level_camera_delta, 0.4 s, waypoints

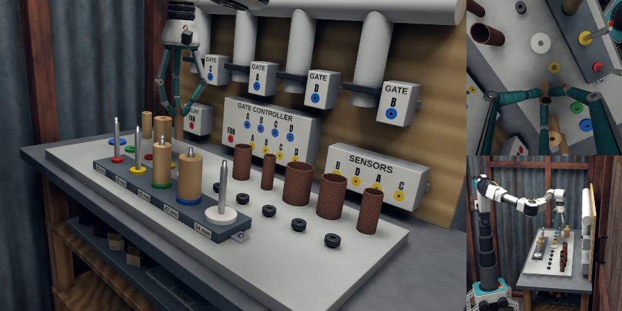R -113 194 858, 0 100 1, -97 0 23, 15, tips 0 -11 198, 12 8 199, -15 8 199. Base. Camera 1196, 2 32 95, 100 -7 0

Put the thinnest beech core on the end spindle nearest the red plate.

R415439448499500500485t500508498i487494495m513493495 B500500500
